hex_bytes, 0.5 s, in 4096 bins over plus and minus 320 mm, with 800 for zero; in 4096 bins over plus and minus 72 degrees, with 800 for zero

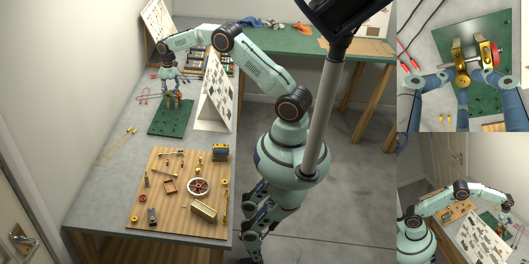R -134 878 1370, 0 100 0, 59 0 -81, 32, tips 0 -24 146, 21 12 147, -21 12 147. Base. Camera 1853, 2 65 76, 100 -3 0

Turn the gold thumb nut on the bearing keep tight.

800800800800800800F6480082F7FE7D07E87FC8217ED7F8800800800
